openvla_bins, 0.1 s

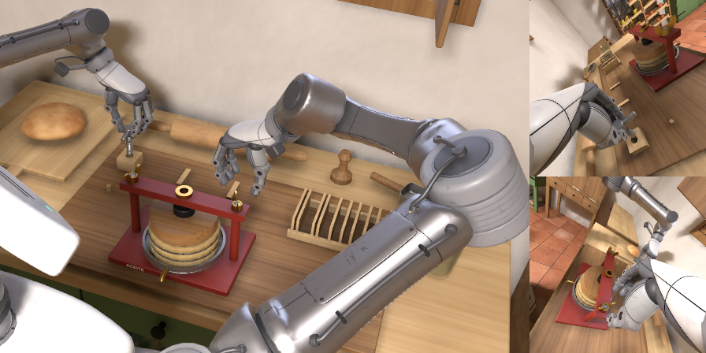R -43 11 1122, -8 78 62, -82 -40 40, 43, tips 14 21 134, 25 81 135, 6 81 135, -11 81 131. L -301 -106 1396, -8 78 62, -96 -22 16, 15, tips 16 -34 134, 25 -64 136, 6 -66 136, -12 -60 131. Base. Camera 929, 7 -78 -62

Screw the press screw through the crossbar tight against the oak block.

137 129 128 130 114 116 106 128 128 128 128 128 128 128 128 128 128 128 128 137 131 111 130 121 123 0 128 127 127 128 129 127 128 128 128 128 129 128 128 128 128
